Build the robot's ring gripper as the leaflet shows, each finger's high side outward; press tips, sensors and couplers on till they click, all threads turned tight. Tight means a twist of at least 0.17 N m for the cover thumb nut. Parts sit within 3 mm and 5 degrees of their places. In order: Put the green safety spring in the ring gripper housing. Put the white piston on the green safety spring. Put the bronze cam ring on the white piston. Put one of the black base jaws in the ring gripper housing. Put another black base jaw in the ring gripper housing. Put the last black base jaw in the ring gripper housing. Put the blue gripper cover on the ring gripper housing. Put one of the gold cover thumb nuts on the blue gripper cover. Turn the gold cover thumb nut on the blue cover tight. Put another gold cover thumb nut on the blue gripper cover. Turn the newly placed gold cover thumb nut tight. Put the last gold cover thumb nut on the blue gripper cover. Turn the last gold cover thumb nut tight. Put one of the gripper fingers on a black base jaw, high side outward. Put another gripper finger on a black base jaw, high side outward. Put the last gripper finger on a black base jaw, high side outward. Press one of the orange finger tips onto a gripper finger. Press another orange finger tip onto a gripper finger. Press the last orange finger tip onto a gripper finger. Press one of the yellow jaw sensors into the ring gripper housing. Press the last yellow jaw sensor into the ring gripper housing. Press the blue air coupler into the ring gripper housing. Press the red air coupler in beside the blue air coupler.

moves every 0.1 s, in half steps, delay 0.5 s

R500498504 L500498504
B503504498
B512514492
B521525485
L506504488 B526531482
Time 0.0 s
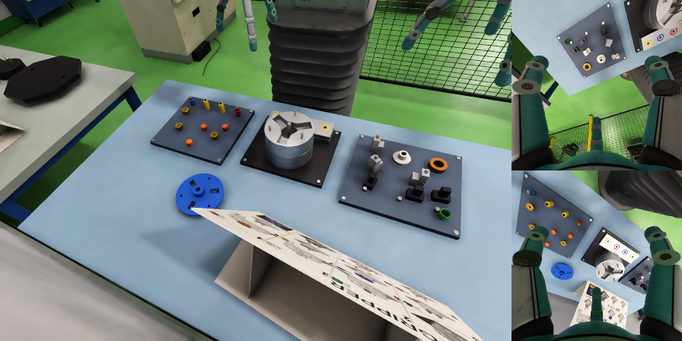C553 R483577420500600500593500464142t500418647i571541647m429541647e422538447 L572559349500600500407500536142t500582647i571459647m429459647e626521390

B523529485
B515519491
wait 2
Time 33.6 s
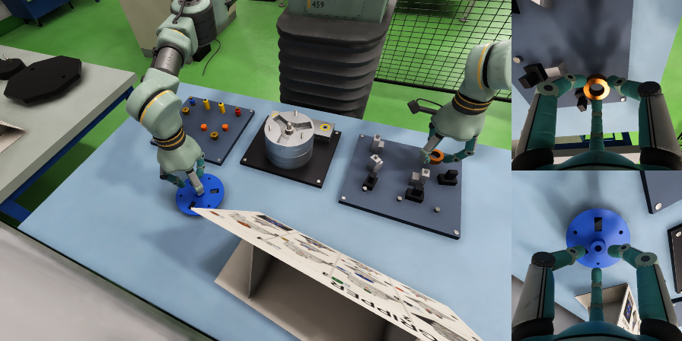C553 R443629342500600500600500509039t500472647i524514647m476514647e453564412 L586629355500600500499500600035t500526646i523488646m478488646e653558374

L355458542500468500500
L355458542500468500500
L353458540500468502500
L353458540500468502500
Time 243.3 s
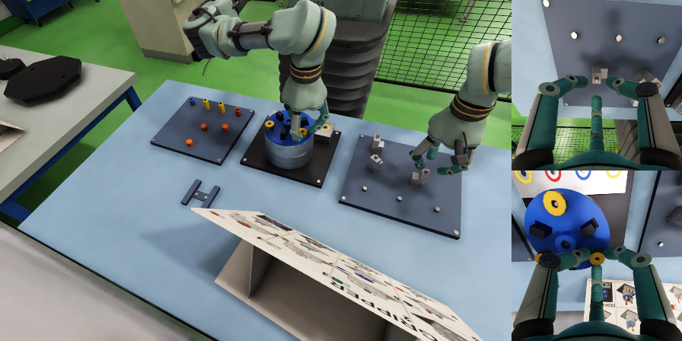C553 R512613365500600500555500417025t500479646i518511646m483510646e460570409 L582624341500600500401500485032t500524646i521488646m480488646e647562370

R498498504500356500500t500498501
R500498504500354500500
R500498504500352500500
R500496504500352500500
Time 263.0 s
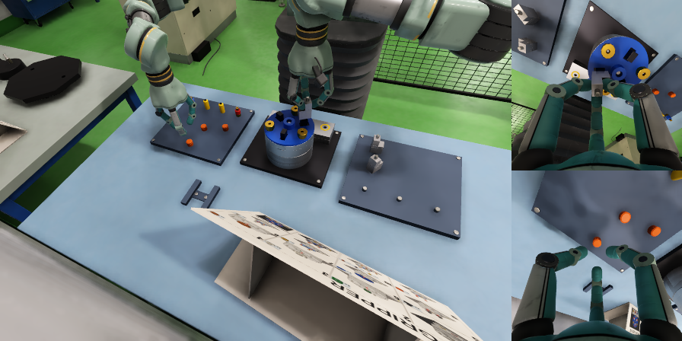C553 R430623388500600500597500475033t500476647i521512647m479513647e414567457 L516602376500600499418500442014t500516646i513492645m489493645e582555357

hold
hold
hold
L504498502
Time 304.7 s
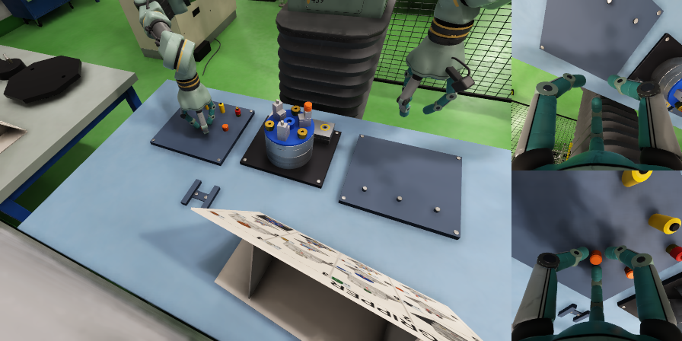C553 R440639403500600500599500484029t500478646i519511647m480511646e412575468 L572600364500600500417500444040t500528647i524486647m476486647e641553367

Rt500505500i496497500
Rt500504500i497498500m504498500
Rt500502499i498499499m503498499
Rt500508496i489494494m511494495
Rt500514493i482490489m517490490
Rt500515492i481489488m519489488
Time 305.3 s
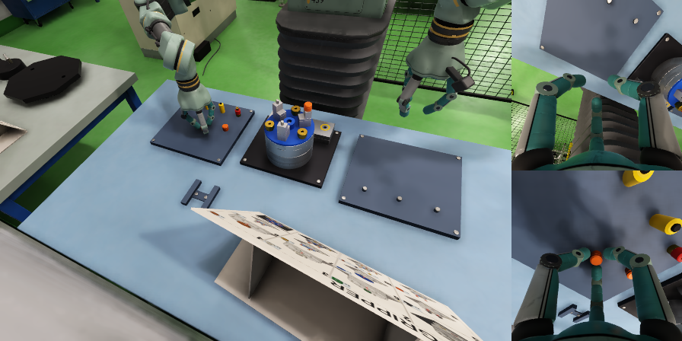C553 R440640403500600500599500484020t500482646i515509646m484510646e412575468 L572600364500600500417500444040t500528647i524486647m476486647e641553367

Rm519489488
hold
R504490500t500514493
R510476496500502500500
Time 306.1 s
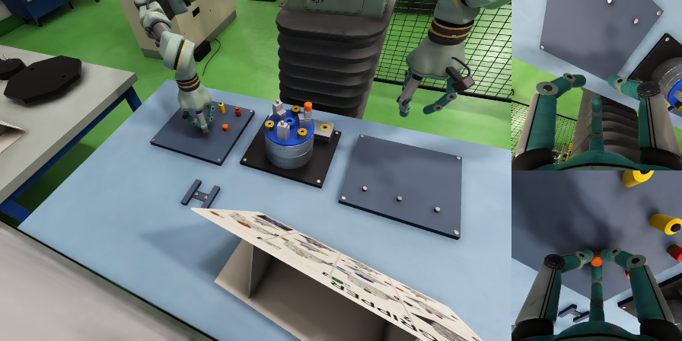C553 R440640403500600500599500484013t500486645i512507645m487508645e412575468 L572600364500600500417500444040t500528647i524486647m476486647e641553367

R608422434500518500500
R611418432500518500500
R611418432500518500500t500513493i483490489
R611418432500518500500
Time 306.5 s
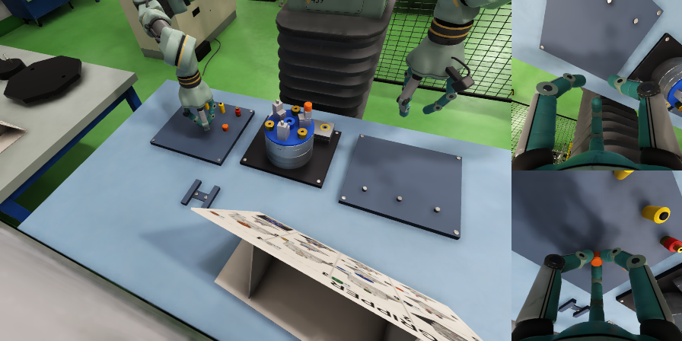C553 R446633399500600500598500480013t500486645i512507645m487508645e414573462 L572600364500600500417500444040t500528647i524486647m476486647e641553367

R611418432500520498500
R611418432500520498500
R611418432500520498500
R611420430498518500500
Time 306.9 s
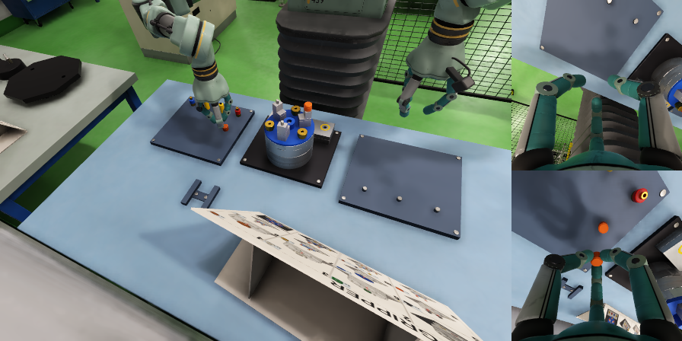C553 R460622390500600500596500472013t500486645i512507645m487508645e421568445 L572600364500600500417500444040t500528647i524486647m476486647e641553367

R609424432498518500500
R606430434498518500500
R588452447500516500500
R563484464
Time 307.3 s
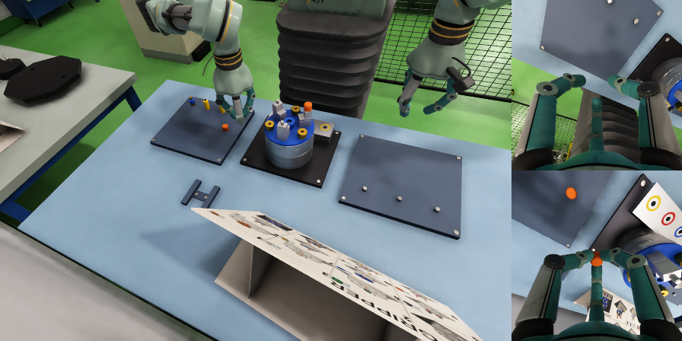C553 R478610379500600500593500462013t500486645i512507645m487508645e433562429 L572600364500600500417500444040t500528647i524486647m476486647e641553367

R535506481
R514512493
R504508500
hold
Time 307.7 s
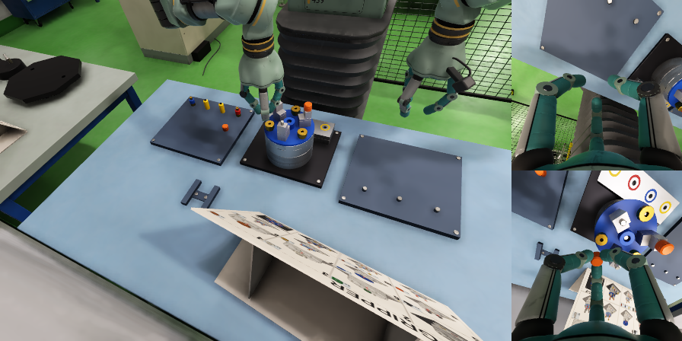C553 R494599368500600500588500453013t500486645i512507645m487508645e448554416 L572600364500600500417500444040t500528647i524486647m476486647e641553367

hold
hold
hold
hold
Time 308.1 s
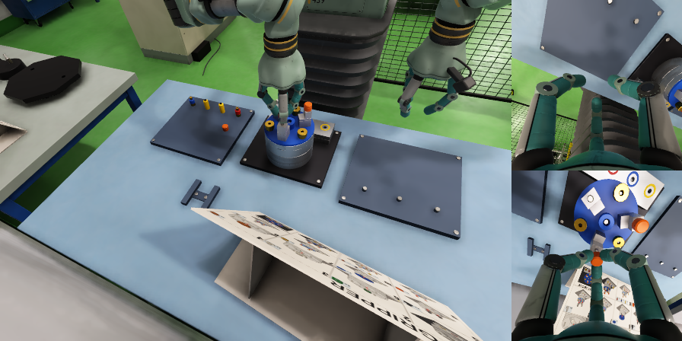C553 R501599364500600500587500450013t500486645i512507645m487508645e452554413 L572600364500600500417500444040t500528647i524486647m476486647e641553367

R496498504
hold
hold
hold
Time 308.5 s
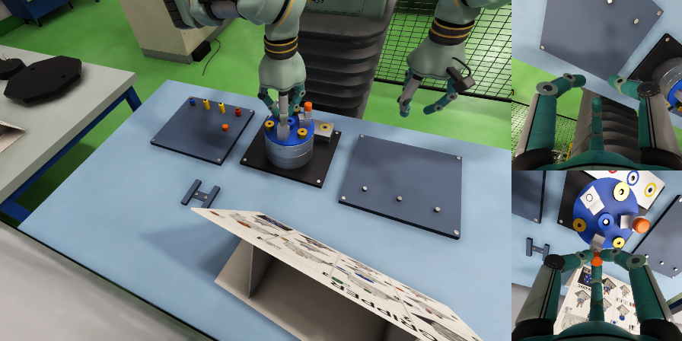C553 R501599364500600500587500450013t500486645i512507645m487508645e452555413 L572600364500600500417500444040t500528647i524486647m476486647e641553367

hold
R498500504t500520489i475487483m526485481
R496504506500498500500t500521487i473486480m528484479
R496508506500488500500t500522487
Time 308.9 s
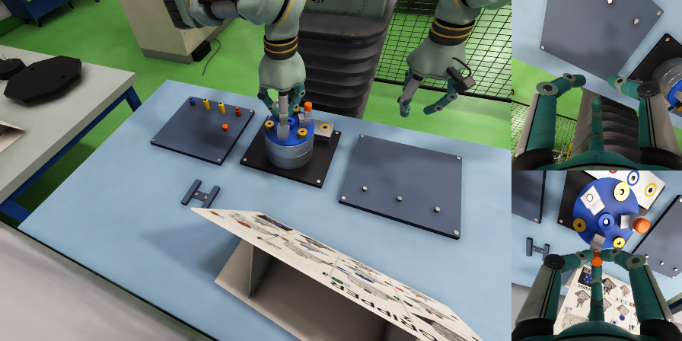C553 R501599364500600500587500450013t500486645i512507645m487508645e452555413 L572600364500600500417500444040t500528647i524486647m476486647e641553367

R498510504500478500500
R500510504500466500500
R500510504500458500500m528484478
R500510504498454500500
R498512504498456500500
R498514502500466500500
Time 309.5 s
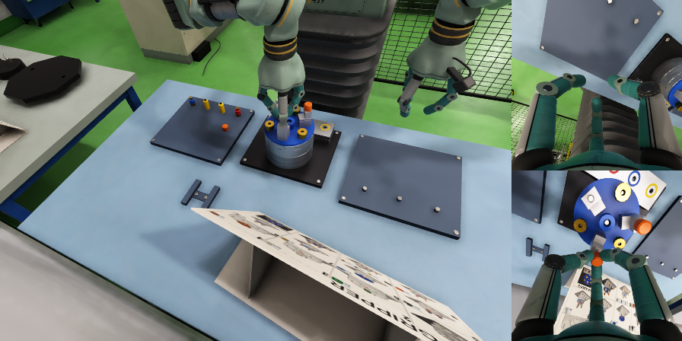C553 R500601364500600500589500454012t500487645i512507645m487508645e451555413 L572600364500600500417500444040t500528647i524486647m476486647e641553367

R498516502
R500518502
R500522504
R500522504
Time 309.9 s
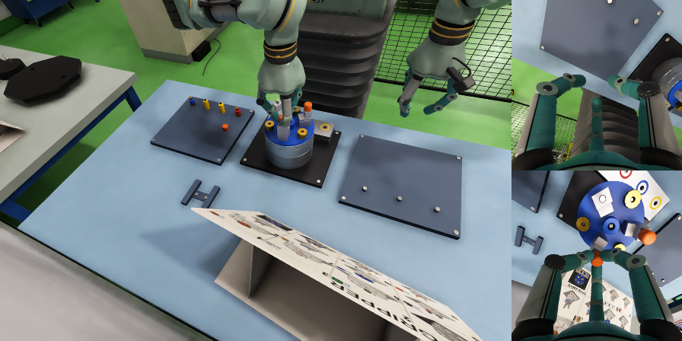C553 R500602364500600500596500473012t500487645i512507645m487508645e451555414 L572600364500600500417500444040t500528647i524486647m476486647e641553367

hold
R498510502i473485480m527485480
R498502504
R498496504
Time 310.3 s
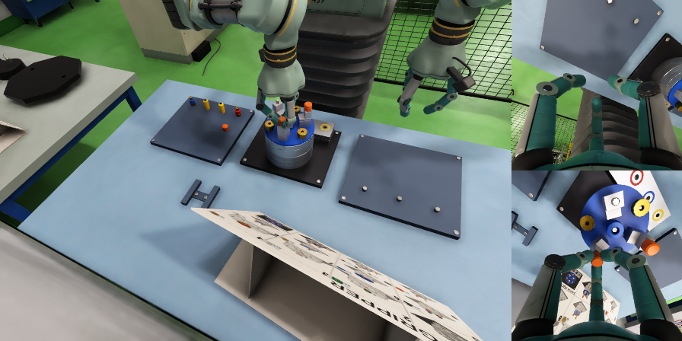C553 R500604364500600500599500484012t500487645i512507645m487507645e451555414 L572600364500600500417500444040t500528647i524486647m476486647e641553367

R498492504
R500490504
R500490504
R500490504
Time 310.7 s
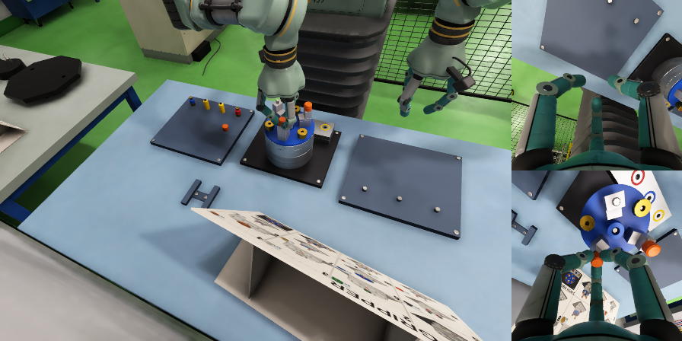C553 R500604364500600500599500484012t500487645i512507645m487507645e451555414 L572600364500600500417500444040t500528647i524486647m476486647e641553367

hold
hold
hold
hold
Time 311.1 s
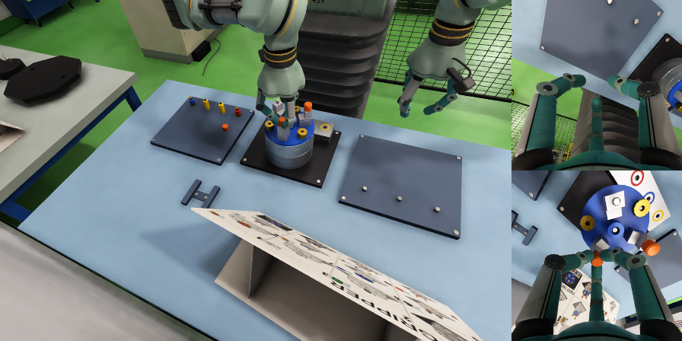C553 R500603364500600500599500484012t500487645i512507645m487507645e451555414 L572600363500600500417500444040t500528647i524486647m476486647e641553367

R498500502t500511494i485492491m515491491
R498504504t500499500i499500500m501500500
Rt500499500i501501500m499501500
Rt500498500i502501500m498501500
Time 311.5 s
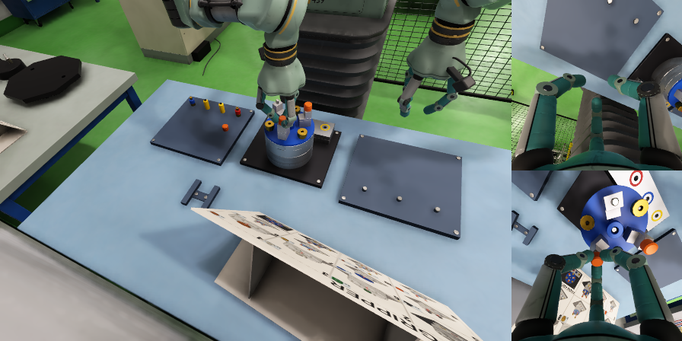C553 R500603364500600500599500484012t500487645i512507645m487507645e451554414 L572600364500600500417500444040t500528647i524486647m476486647e641553367

Rt500497499i503501499m498501499
hold
Rt500498500i502501500m498501500
R500496502
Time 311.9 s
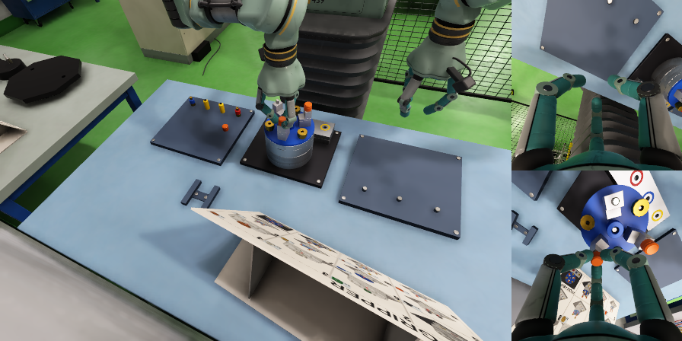C553 R500603364500600500599500484016t500484646i514508646m486508646e451555414 L572600364500600500417500444040t500528647i524486647m476486647e641553367

R500480502t500498501i502502501m498501501
R496466504t500497501i502502501
R483458519t500497501i502502501m498501501
R461466538500498500500
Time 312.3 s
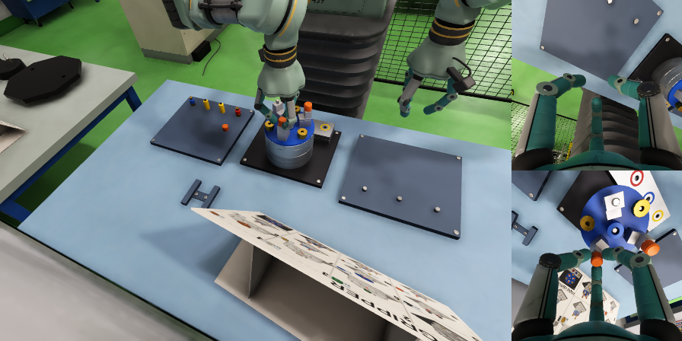C553 R500604364500600500599500484022t500481645i517509645m483510645e451555414 L572600364500600500417500444040t500528647i524486647m476486647e641553367

R436488558500496500500
R415512575
R403532586500494498500e403538580
R397540592500494498500
R398544594500494500500
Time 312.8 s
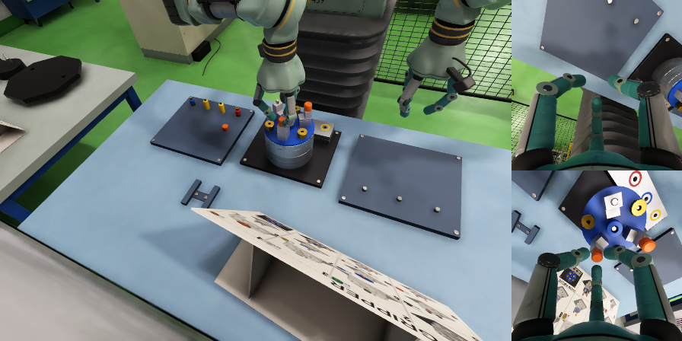C553 R499599366500600500599500484027t500478646i519511646m481511646e449552415 L573600363500600500417500444040t500528647i524486647m476486647e641553367

R398546594500494500500
R398548594
R399550592500494500500
R405558586
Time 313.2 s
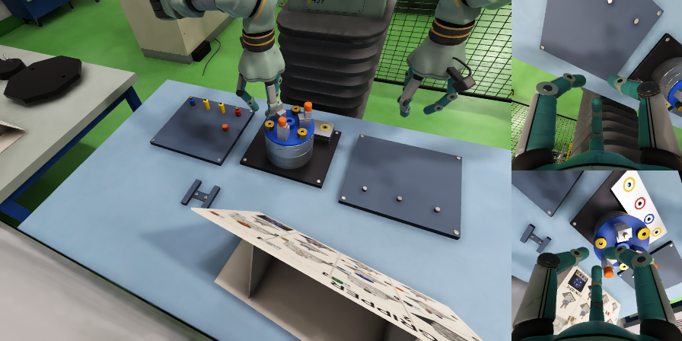C553 R487601376500600500599500486027t500478646i519511646m481511646e435555426 L572600364500600500417500444040t500528647i524486647m476486647e641553367

R415566577500494502500
R438568556
R463564535
R485544517
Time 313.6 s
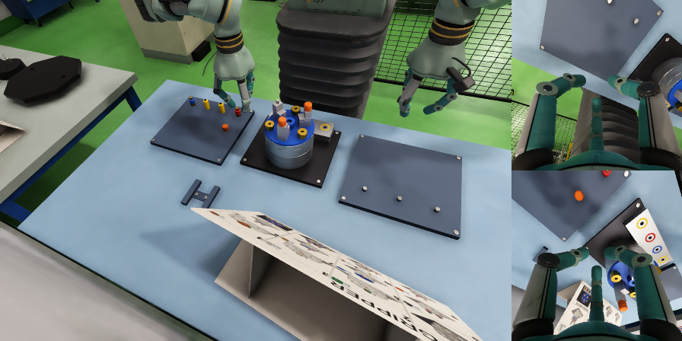C553 R469610391500600499599499490027t500478646i519511646m481511646e421561443 L572600364500600500417500444040t500528647i524486647m476486647e641553367

R494524508
hold
hold
hold
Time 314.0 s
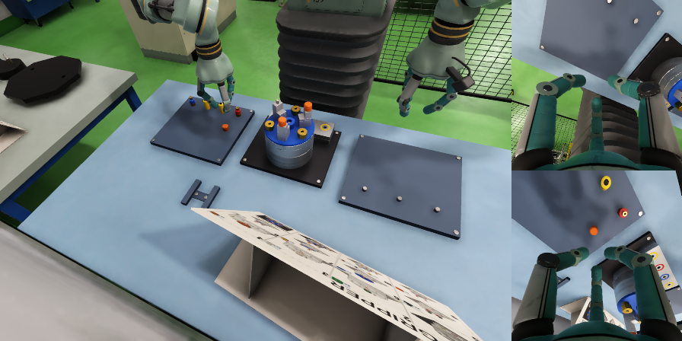C553 R458620401500600499600500492027t500478646i519511646m481511646e415566457 L572600364500600500417500444040t500528647i524486647m476486647e641553367

hold
hold
hold
R502498500
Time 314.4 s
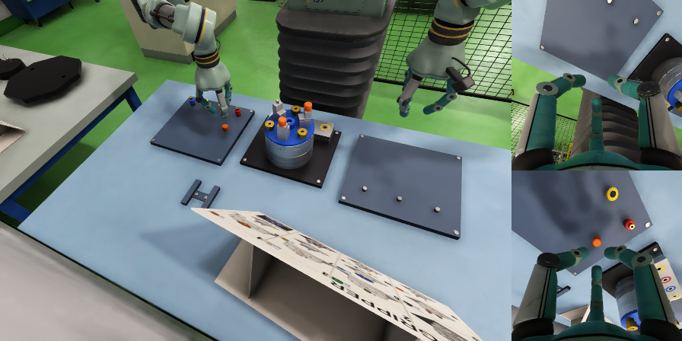C553 R457623402500600499600500492027t500478646i519511646m481511646e414568458 L572600364500600500417500444040t500528647i524486647m476486647e641553367

hold
hold
R502498502
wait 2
R502518502
R502538502500500498500
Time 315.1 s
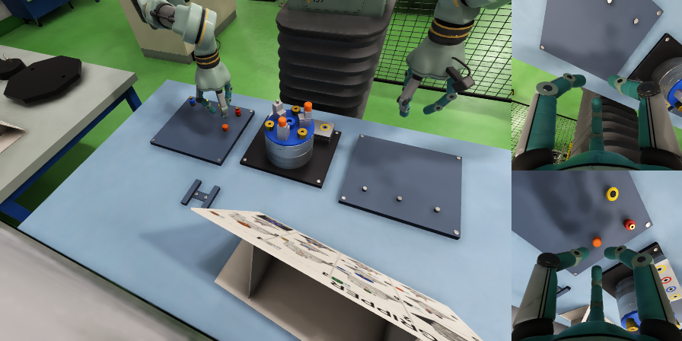C553 R457623402500600499600500492027t500478646i519511646m481511646e414568458 L572600364500600500417500444040t500528647i524486647m476486647e641553367

R500564502
R500578502
R500574504
R500560504
R500536504
R500518502
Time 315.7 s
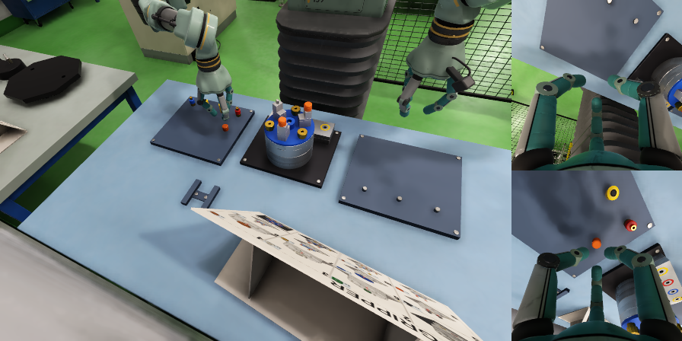C553 R457630401500600500600500492027t500478646i519511646m481511646e415571458 L572600364500600500417500444040t500528647i524486647m476486647e641553367

hold
hold
hold
hold
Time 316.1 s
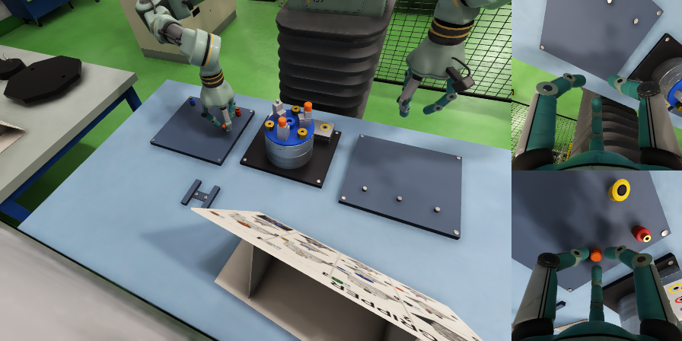C553 R457639402500600500600499492027t500478646i519511646m481511646e416577459 L572600364500600500417500444040t500528647i524486647m476486647e641553367

Rt500504500i497498500m503498500
hold
Rt500504500i496498500m504498500
Rt500504500i496498500m504498500
Rt500502499i497498499m503498499
Rt500508497i490494495m510494495
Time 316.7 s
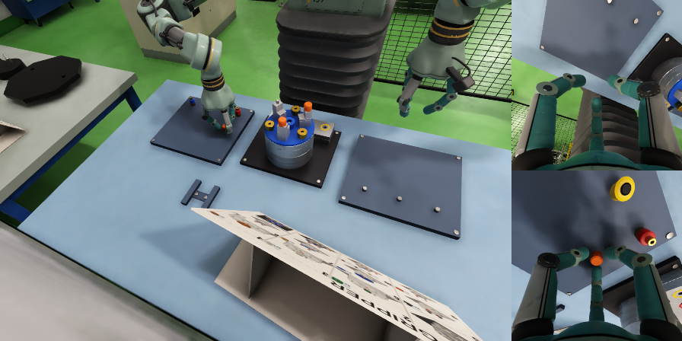C553 R457640402500600500600500492026t500479646i518511646m481511646e416577459 L572600364500600500417500444040t500528647i524486647m476486647e641553367

Rt500513494i483490490m517490490
Rt500516492i481489488m520489488
Rm519489488
Ri483490489
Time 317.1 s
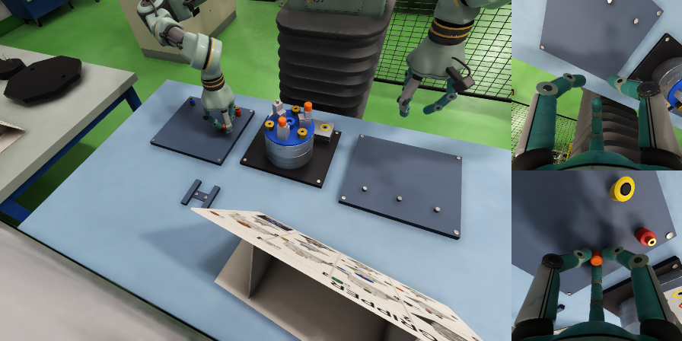C553 R457640402500600500600500492017t500484646i514508646m485509646e416577459 L572600364500600500417500444040t500528647i524486647m476486647e641553367

R504490502t500514493m517489489
R510474500500502500500i483491490
R528452491500506500500
R551430480500514500500
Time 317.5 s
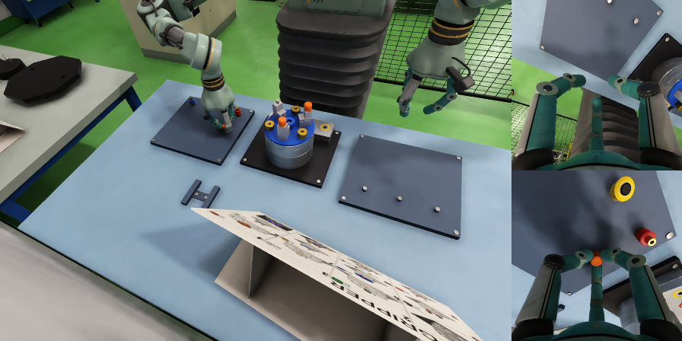C553 R457640402500600500600500492013t500485646i512507645m487508645e416577459 L572600364500600500417500444040t500528647i524486647m476486647e641553367

R575412469500520500500t500513493i484491490m516490490
R591400463500522500500
R601394460502524500500
R604390458502524500500
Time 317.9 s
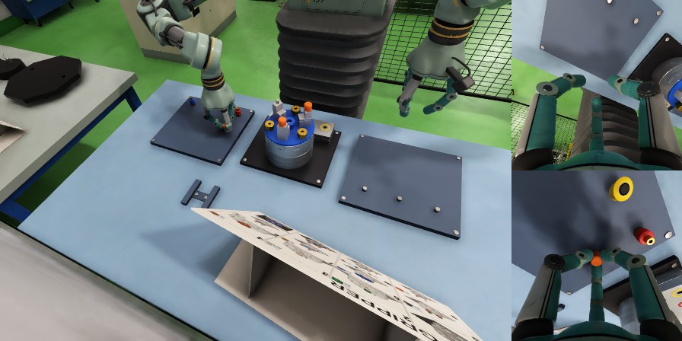C553 R458637401500600500600499491013t500485646i512507645m487508645e416576458 L572600364500600500417500444040t500528647i524486647m476486647e641553367

R604390458500526500500
R604390458500526500500
R603394460500526500500
R601400462500524500500
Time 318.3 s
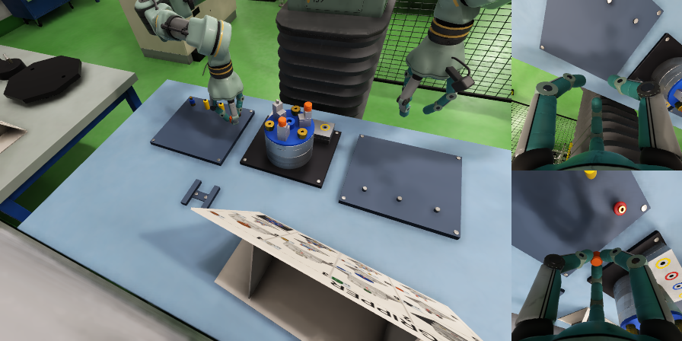C553 R469625397500600499598499482013t500485645i512507645m487508645e421571446 L572600364500600500417500444040t500528647i524486647m476486647e641553367

R585426467500522500500
R561464478500516500500
R536494489
R516506495
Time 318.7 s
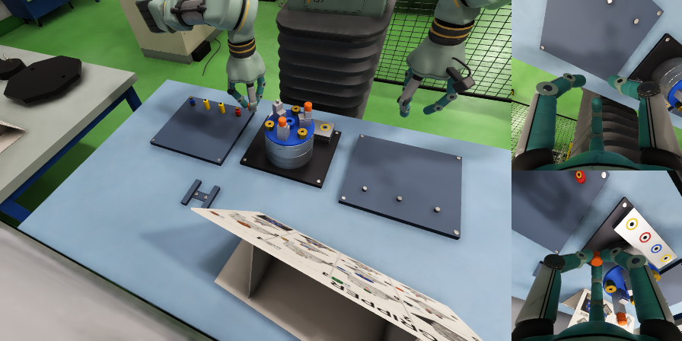C553 R485609390500600500595500469013t500485645i512507645m487508645e431562430 L572600364500600500417500444040t500528647i524486647m476486647e641553367

hold
hold
Rm516489489
R500498504
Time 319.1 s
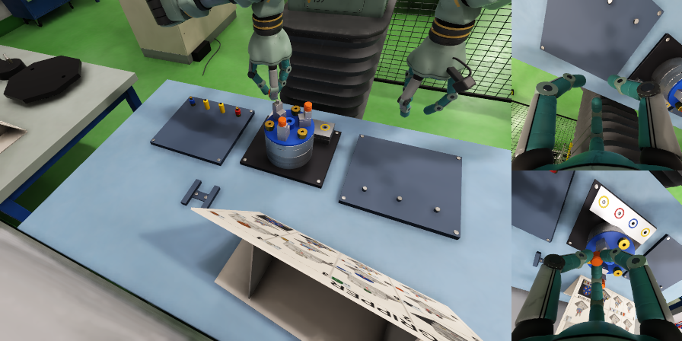C553 R498598384500600500591500458013t500485645i512507645m487508645e440556421 L573600363500600500417500444040t500528647i524486647m476486647e641553367

hold
R500500504t500520488i476487483m524485482
R498504504t500522487i474485481m526484480
R498508504500494500500t500522486
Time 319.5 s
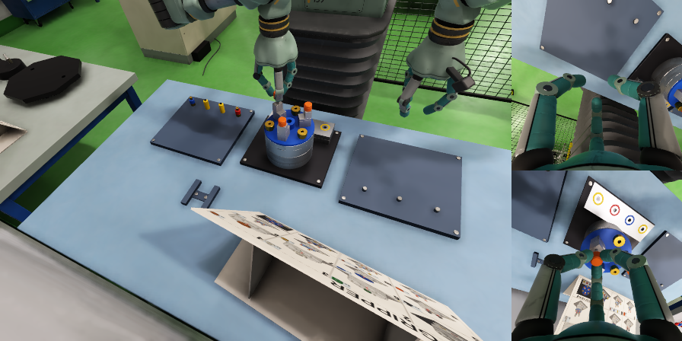C553 R499599384500600500591500458013t500485645i512507645m487508645e441557420 L572600364500600500417500444040t500528647i524486647m476486647e641553367

R498510504500484500500i475485481
R500510502500472500500
R500508502500462500500m527483479
R500508502500456500500
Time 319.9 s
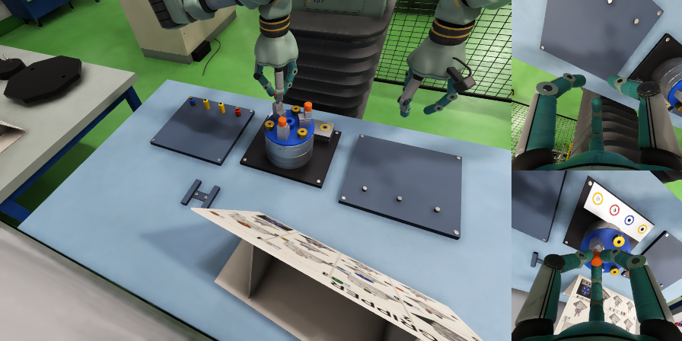C553 R499600384500600500591500458012t500486645i512507645m487507645e441557420 L572600364500600500417500444040t500528647i524486647m476486647e641553367

R498510504500452500500
R498516504498460500500
R498520504500472500500
R500522502
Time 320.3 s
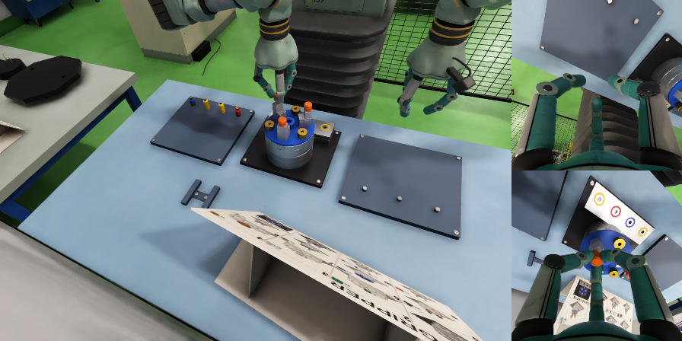C553 R499601384500600500594500466012t500486645i512507645m487507645e441558421 L572600364500600500417500444040t500528647i524486647m476486647e641553367

R500520502
R500522502
R498522502500500500500
R498514502t500522487i474485480m527485480
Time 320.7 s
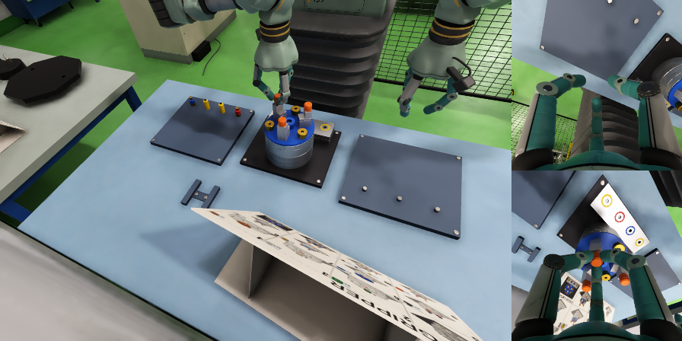C553 R499603384500600500599500488012t500486645i512507645m487507645e440557421 L572600364500600500417500444040t500528647i524486647m476486647e641553367

R498506502
R498498502
R498492502
R500490502
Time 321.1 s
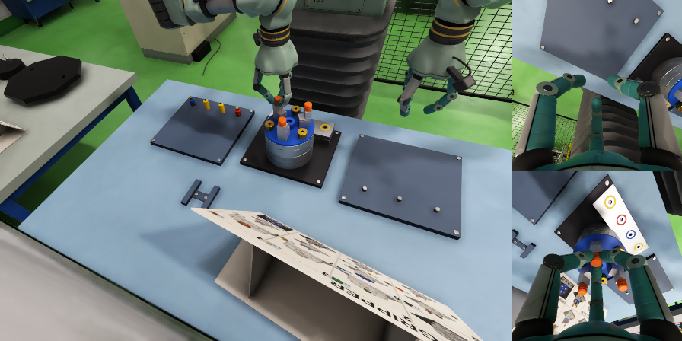C553 R499604384500600500600500492012t500486645i511506644m487507645e440558421 L572600364500600500417500444040t500528647i524486647m476486647e641553367

R500488502
hold
hold
hold
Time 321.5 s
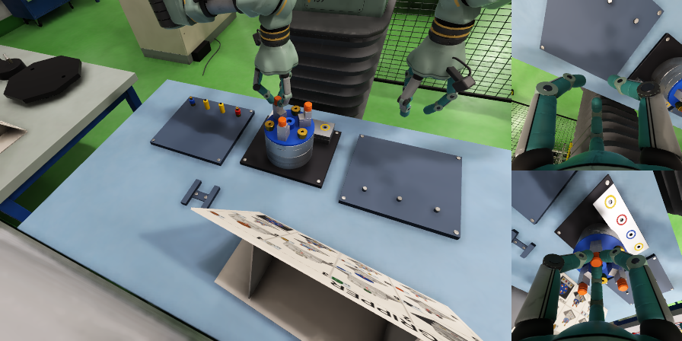C553 R499604384500600500600500492012t500486645i511507644m488507645e440557421 L572600364500600500417500444040t500528647i524486647m476486647e641553367

hold
hold
hold
hold
